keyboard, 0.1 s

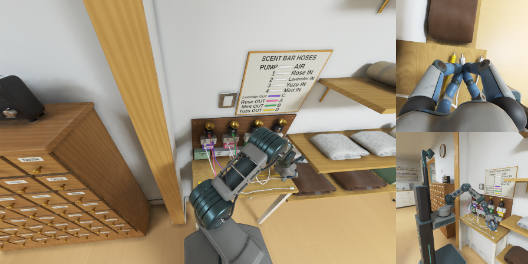R 533 742 444, 44 89 9, -47 32 -82, 6, tips 0 -14 157, 15 0 157, 0 11 159, -8 0 158. Base. Camera 808, 0 66 75, 100 0 0

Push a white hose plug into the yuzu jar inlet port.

> a5 r14 w1 i1 q3 l3 x6 thumb 0 0 -1 index -1 0 -1 middle 0 -1 -1 ring 1 0 -1
